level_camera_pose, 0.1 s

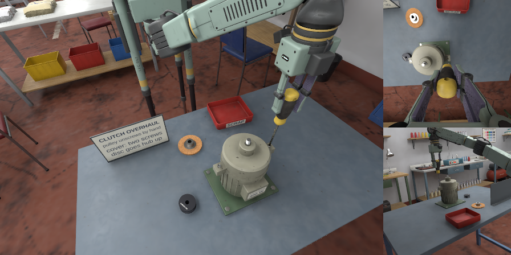R 196 300 335, 0 100 -1, 95 1 31, 31. Base. Camera 628, -6 74 67, 100 8 0
R549575334500600499595501531031 B500500500

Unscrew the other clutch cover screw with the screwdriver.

R549576333500600500577500564022
